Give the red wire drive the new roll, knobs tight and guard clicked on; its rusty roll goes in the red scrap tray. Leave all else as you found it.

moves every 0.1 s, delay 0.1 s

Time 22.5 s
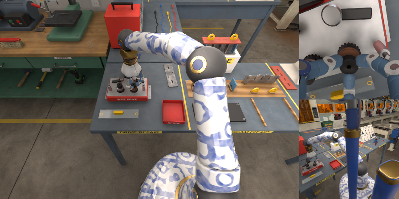C554 R477638381500600500566500425020t500481645i516510645m485509644e534560324

Rt500504498i494496497m505497497
R499500500500502500500t500499500i501500500m499500500
Rt500499500m499500500
R500500500500503500500t500498500i500501500m499500500
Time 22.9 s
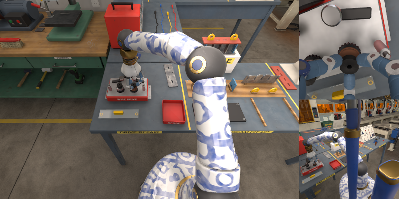C554 R477638381500600500565500424024t500480645i518511646m484510645e534559324

R500500500500505500500t500498500i501501500m498501500
R501500500500510500500t500497500m497501500
R501499501499517500500t500499500i502501500
R501499500499528500500t500499500i503501500m498501500
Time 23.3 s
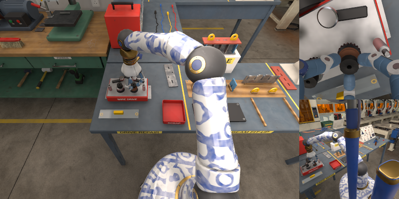C554 R478638381500600500553500415029t500477645i519512646m481511645e533559324

R500500500500538500500t500498501i503501500m497501501
R500500500500547500500t500497501i503501500m497502501
R500499500500552500500t500497501
R501499500500555499500m498501501
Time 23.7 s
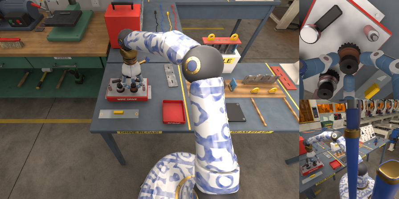C554 R478638381500600500500500400034t500475646i522513646m478512646e531558322

R500499500500556499500t500498501
R500500500500556500500
R500500500500556500500
R500499500500556500500
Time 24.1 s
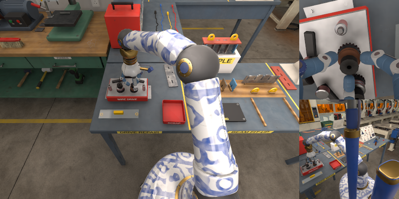C554 R478638381500600500421500439037t500473647i523513646m477513646e526555319

R500499500500556500500
R501500500500555500500
R500500500500556500500
R500500500500556500500
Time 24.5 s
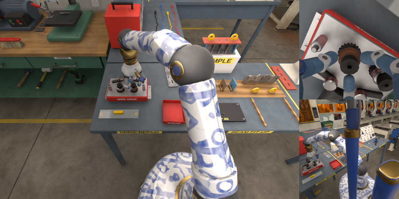C554 R478638381500600500401500517037t500473647i523513646m477513647e522553316

R500500500500556500500
R500500500500556500500
R500500500500555500500
R500499500500555500500
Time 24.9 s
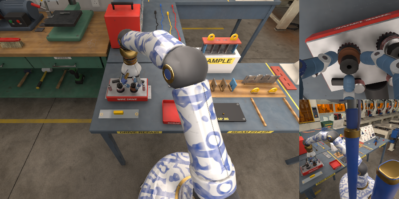C554 R478638381500600500437500577037t500473647i523513646m477513647e518553314

R501499500500556500500
R501499500500556500500
R500500500500556500500
R500500500500556500500
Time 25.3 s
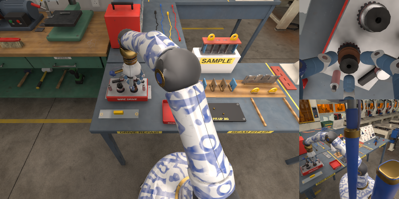C554 R478638381500600500523500597037t500473647i523513646m477513647e513552312

R500500500500556500500
R500500500500556500500
R500500500501556500500
R500500500501555500500
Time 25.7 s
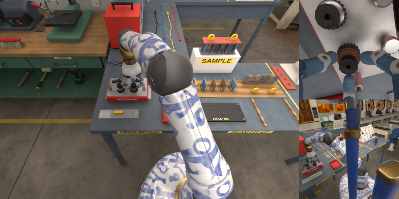C554 R477638381500600500582500558037t500473647i523513646m477513647e510553310

R500499500500555500500
R500500500500556500500
R500500500500556500500
R500499499500556500500
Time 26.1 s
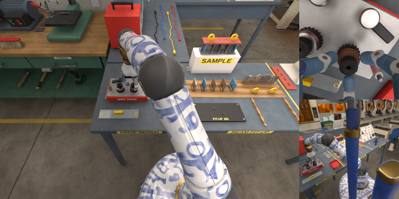C554 R478638381500600500598500480037t500473647i523513646m477513647e505553308

R500499500500556500500
R500500500500556500500
R500500500500552500500
R500500500500533500500
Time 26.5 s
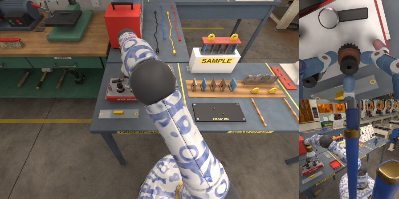C554 R478638381500600500552500415037t500473647i523513646m477513647e501555306

hold
hold
hold
Rt500506500i496498501m504498500
R501500499500499500500i492496501
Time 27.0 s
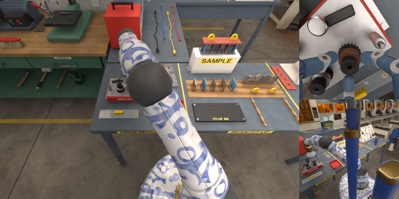C554 R477638381500600500535500406035t500474647i523513646m478513647e499556306

R501500499500498500500t500506500i496498500m504498500
R500499500500498500500t500505500i495497500m504498500
R500499501500497500500m504498500
R500500500500496500500t500504498i494497498m505497498
